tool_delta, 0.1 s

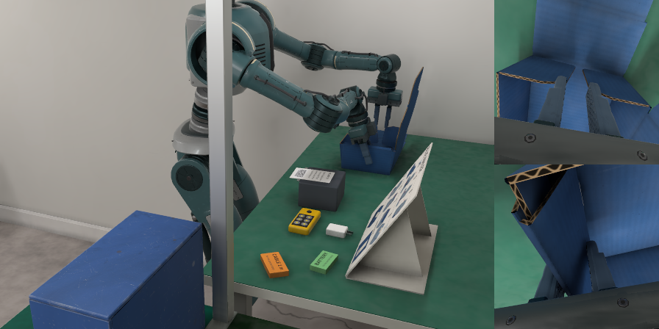R 390 709 1742, 33 94 -10, 38 -3 92, 24. L 467 662 1954, -3 100 2, 92 3 -38, 25. Base. Camera 753, 0 39 92, 100 0 0

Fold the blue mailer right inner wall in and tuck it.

R501502502499500499486 L500500504500500500501 B500500500
